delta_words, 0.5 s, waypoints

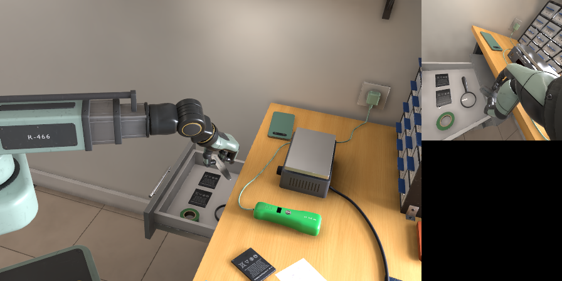R 58 754 951, -4 100 8, 89 0 46, 9, tips 18 29 107, 18 63 108, 6 44 63, -10 43 56. Camera 1017, 3 58 82, 100 -5 0

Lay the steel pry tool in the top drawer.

R right 37 down 123 away 165 cw 30 close 9t500503498i501494497m500500500r500500500
